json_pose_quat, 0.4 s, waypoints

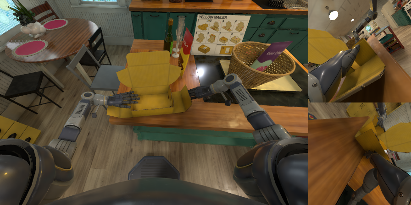R 527 -292 3, 26 3 -97, -8 100 0, 96, tips 15 -36 106, 21 130 107, 4 128 109, -12 131 104, -30 124 85. L 471 164 2, 7 -60 -80, -4 80 -60, 23, tips 56 -104 74, 23 -132 108, 4 -150 106, -18 -145 97, -42 -128 78. Base. Head 0 57. Camera 102 -1 626, 54 0 -84, 0 -100 0
{"right": {"position": [0.527, -0.292, 0.003], "rotation": [0.131, -0.042, 0.991, 0.007], "gripper": 0.096, "thumb": [0.015, -0.036, 0.106], "index": [0.021, 0.130, 0.107], "middle": [0.004, 0.128, 0.109], "ring": [-0.012, 0.131, 0.104], "little": [-0.030, 0.124, 0.085]}, "left": {"position": [0.471, 0.164, 0.002], "rotation": [0.028, -0.033, 0.947, -0.317], "gripper": 0.023, "thumb": [0.056, -0.104, 0.074], "index": [0.023, -0.132, 0.108], "middle": [0.004, -0.150, 0.106], "ring": [-0.018, -0.145, 0.097], "little": [-0.042, -0.128, 0.078]}, "base": [0.000, 0.000, 0.000], "head": [-0.004, 0.997]}

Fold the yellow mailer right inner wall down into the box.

{"right": {"position": [0.527, -0.260, 0.021], "rotation": [0.128, -0.049, 0.988, 0.072], "middle": [0.004, 0.131, 0.108], "ring": [-0.012, 0.130, 0.104], "little": [-0.030, 0.125, 0.083]}, "left": {"position": [0.468, 0.162, -0.006], "rotation": [0.027, -0.029, 0.951, -0.308], "gripper": 0.020, "thumb": [0.055, -0.104, 0.074], "index": [0.025, -0.126, 0.113], "middle": [0.004, -0.153, 0.102], "little": [-0.042, -0.127, 0.078]}, "head": [-0.003, 0.995]}
